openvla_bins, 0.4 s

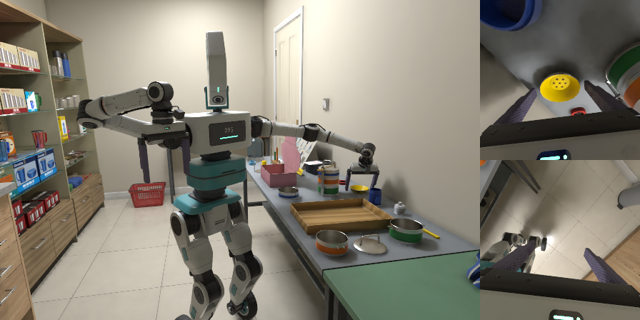R -232 47 945, 3 98 22, -76 16 -62, 128. L 664 156 1638, 7 79 61, -99 0 11, 124. Base. Camera 558, -3 -98 -22

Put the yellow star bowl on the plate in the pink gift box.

128 128 128 128 128 128 255 128 128 128 128 128 128 177 128 128 128
